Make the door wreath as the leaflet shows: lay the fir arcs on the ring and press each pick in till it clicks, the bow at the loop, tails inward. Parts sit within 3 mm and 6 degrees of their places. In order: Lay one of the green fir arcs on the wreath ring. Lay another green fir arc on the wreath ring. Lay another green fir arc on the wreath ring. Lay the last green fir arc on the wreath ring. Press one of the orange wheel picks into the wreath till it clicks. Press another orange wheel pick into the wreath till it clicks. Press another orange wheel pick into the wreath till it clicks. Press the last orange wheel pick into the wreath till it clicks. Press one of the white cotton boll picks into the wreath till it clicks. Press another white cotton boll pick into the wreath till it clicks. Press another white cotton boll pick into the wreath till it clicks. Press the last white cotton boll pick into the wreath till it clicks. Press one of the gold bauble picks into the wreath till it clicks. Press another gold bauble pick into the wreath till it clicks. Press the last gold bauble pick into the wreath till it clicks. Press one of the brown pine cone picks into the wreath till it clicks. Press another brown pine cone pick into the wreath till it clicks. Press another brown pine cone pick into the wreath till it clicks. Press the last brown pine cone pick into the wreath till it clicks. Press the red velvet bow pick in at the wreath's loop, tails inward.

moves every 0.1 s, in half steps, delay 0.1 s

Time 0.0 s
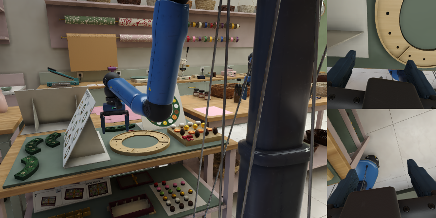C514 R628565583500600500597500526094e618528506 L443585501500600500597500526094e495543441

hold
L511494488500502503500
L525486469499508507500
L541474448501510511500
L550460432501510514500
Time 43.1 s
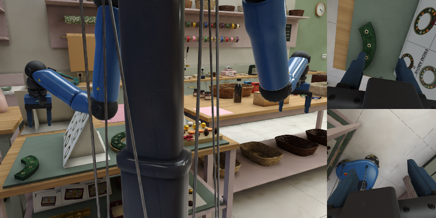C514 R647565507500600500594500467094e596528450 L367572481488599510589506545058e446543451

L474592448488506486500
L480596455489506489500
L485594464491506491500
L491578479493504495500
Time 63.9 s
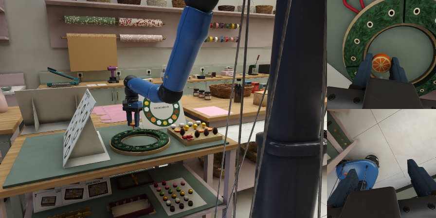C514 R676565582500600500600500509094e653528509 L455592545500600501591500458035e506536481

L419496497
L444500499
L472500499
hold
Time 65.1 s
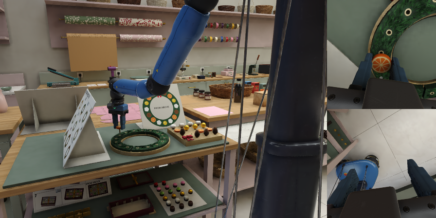C514 R676565582500600500600500509094e653528509 L439596544501600499591499458035e494528487

L501534498
L500532500
L500530500
L500524500
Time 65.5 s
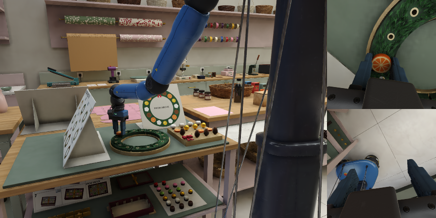C514 R676565582500600500600500509094e653528509 L439604544500600499591499458035e493527488

L501520498
L501518498
L501504498
L501490498
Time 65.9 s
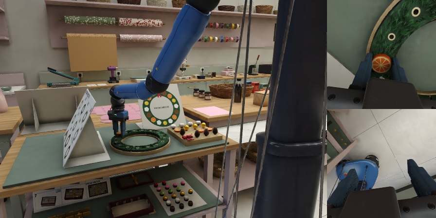C514 R677565582500600500600500509094e653528509 L438604544500600500591500458035e492526489

L503486499
hold
hold
L502492497
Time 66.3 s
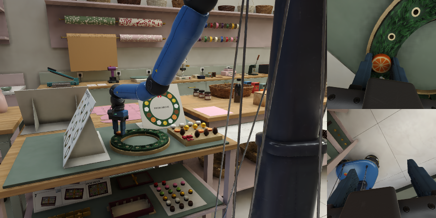C514 R676565582500600500600500509094e653528509 L439603544500600500591500458035e494528488

hold
hold
L500504500
L500508500498500499510
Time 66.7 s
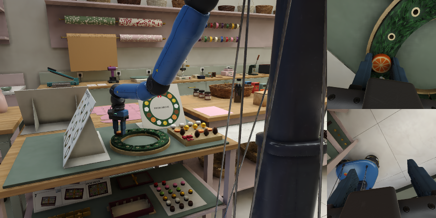C514 R676565582500600500600500509094e653528509 L439603544500600500591500458035e493528488

L500504500500500500509
hold
L501500498
L501498498
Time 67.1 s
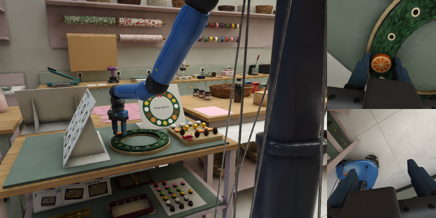C514 R676565582500600500600500509094e653528509 L439604544500600500591500458044e493527488

L500480500
L506462501
L538460503498500499500
L575470504
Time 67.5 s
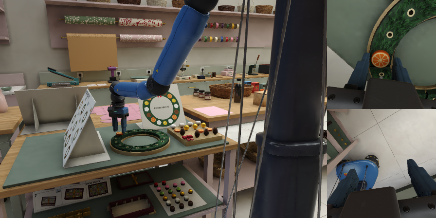C514 R676565582500600500600500509094e653528509 L442597544500600500591499459044e496530486

L599480507
L610488509498500499500
L612492508498500496500
L612494508
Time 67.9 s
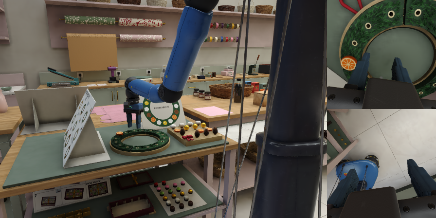C514 R676565582500600500600500509094e653528509 L464594546501600499591499458044e509536481

L611494507
L610494509
L611494510
L612494508499500497500
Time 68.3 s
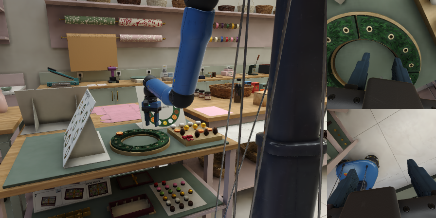C514 R676565582500600500600500509094e653528509 L485593548501600498591498459044e517539477

L611496507
L610496509
L610498509
L610500509500500500500
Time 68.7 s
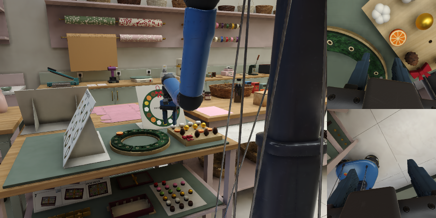C514 R676565582500600500600500509094e653528509 L510592550502600498591498459044e525541473

L610506509
L610510509
L609516511502500501500
L602522509
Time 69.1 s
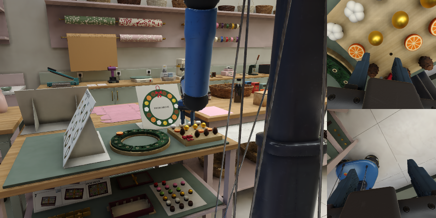C514 R676565582500600500600500509094e653528509 L534593552501600498591499459044e530542473

L578528506
L549528504501500498500
L522518502
hold
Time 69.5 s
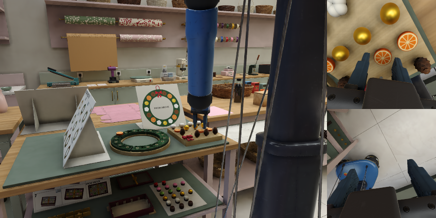C514 R676565582500600500600500509094e653528509 L549599553500600499591500459044e534541475

L500500500
hold
L500502500
L500514500502502501500
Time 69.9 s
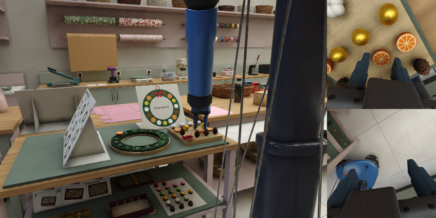C514 R676565582500600500600500509094e653528509 L549599553500600499591499459044e535541475

L501526498
L499524497
L498514499
L498506499502500501500
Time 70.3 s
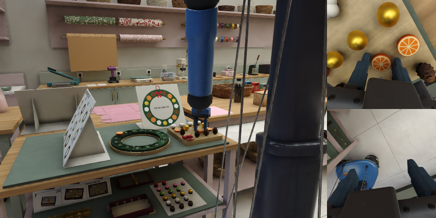C514 R676565582500600500600500509094e653528509 L549604553500600500591500458044e535541474

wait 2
L500500500500500500460
L500500500500500500460
L500500500500500500460
hold
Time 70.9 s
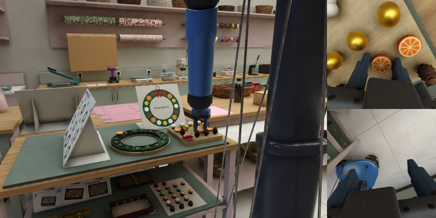C514 R676565582500600500600500509094e653528509 L549604553500600500591501458044e535541474

hold
L501498498500500500464
L501496498
L500484500
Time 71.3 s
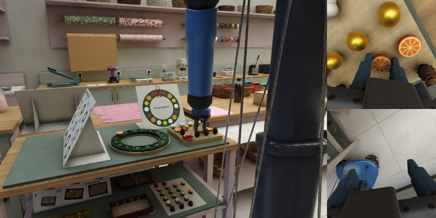C514 R676565582500600500600500509094e653528509 L549604553500600500591501458035e535541474

L500468500
L500454500
L496448495
L471450478
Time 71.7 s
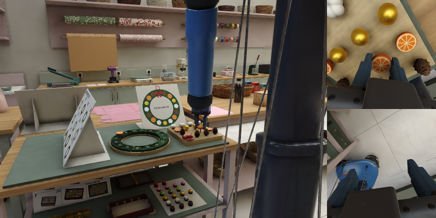C514 R676565582500600500600500509094e653528509 L549596553500600501591501458035e534541473

L444456461499500497500
L426466449
L416474446
L412482445
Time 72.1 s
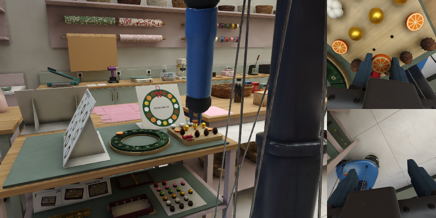C514 R676565582500600500600500509094e653528509 L536588544501600501591499458035e531543464

L409486446498500499500
L409492449
L409496449
L407498449
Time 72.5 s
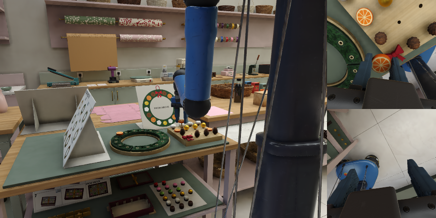C514 R676565582500600500600500509094e653528509 L519585534503600501591498458035e529544457

L403500452
L403504452
L405506453
L404506454500500504500
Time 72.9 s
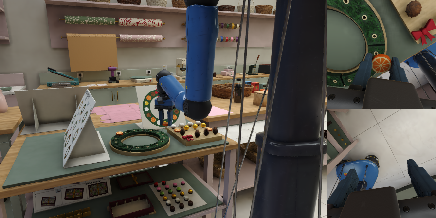C514 R676565582500600500600500509094e653528509 L499585523503600500591498458035e529544452

L404508457
L403510459
L401512458
L402514456
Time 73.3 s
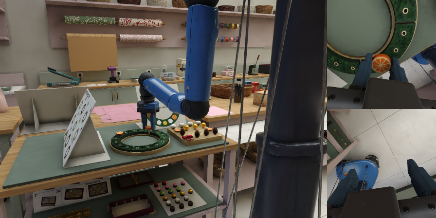C514 R676565582500600500600500509094e653528509 L475587513502600501591499458035e526544454

L408516459
L426516468500502504500
L450516478
L474510489
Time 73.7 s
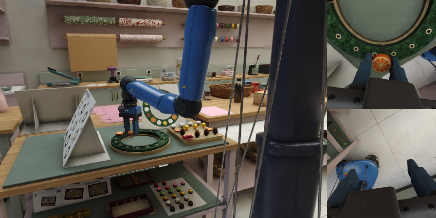C514 R676565582500600500600500509094e653528509 L459590506501600501590499457035e521544457

hold
hold
hold
L498514496500498500500
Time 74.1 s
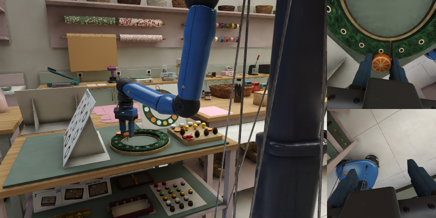C514 R676565582500600500600500509094e653528509 L456591504500600500590501457035e520544457

L495528492
L497532493
L499530497
L500530500
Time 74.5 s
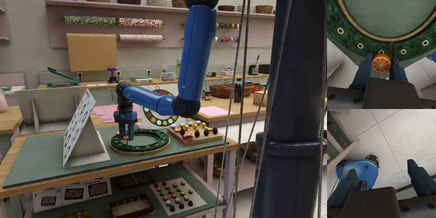C514 R676565582500600500600500509094e653528509 L455596503500600500591500458035e521544457

L500530500
L500528500500500500500
L500526500
L500522500
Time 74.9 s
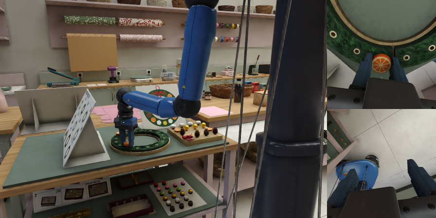C514 R676565582500600500600500509094e653528509 L456603503500600500591500458035e521544457

L500520500
L500520500
L500518500
L500504500
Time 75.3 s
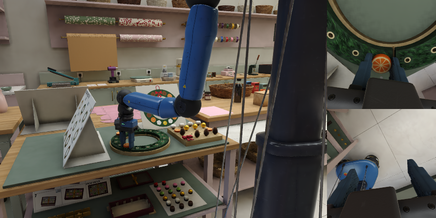C514 R677565582500600500600500509094e653528509 L456604503499600501591501458035e520544457

L500490500499500497500
L500486500
hold
hold
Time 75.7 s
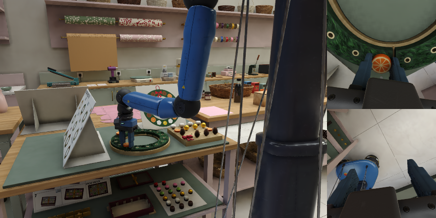C514 R676565583500600500600500509094e653528509 L455603503500600500591500458035e521544457

hold
hold
hold
L500504500
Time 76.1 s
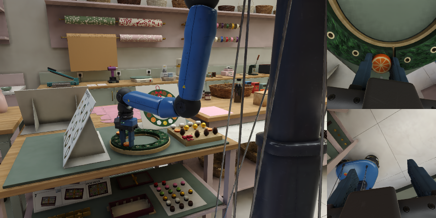C514 R677565582500600500600500509094e653528509 L456602503500600500591500458035e521544457

L500510500500500500510
L501506498500500500509
hold
hold
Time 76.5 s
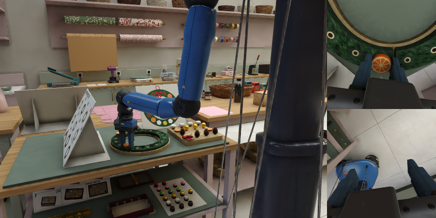C514 R676565582500600500600500509094e653528509 L455604503500600501591500458035e521544457

L500500500
hold
L500496500
L500478500
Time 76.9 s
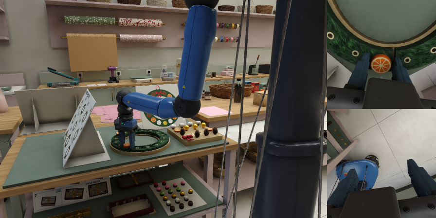C514 R676565582500600500600500509094e653528509 L455604503500600500591500458044e521544457

L506462501
L536468518
L569482533
L587490542499500502500
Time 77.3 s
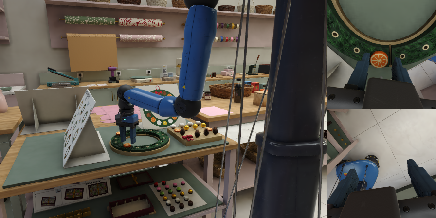C514 R676565582500600500600500509094e653528509 L461598506500600500591500458044e524544455

L593494548
L594494549
L593492551502500501500
L593490551
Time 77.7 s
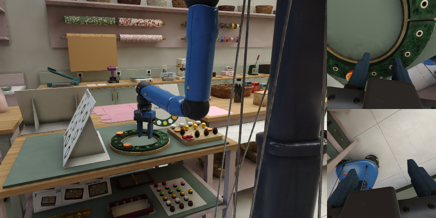C514 R676565582500600500600500509094e653528509 L481596516498600500591501458044e529544452

L593490551
L593490551
L592488552500500500500
L594488553
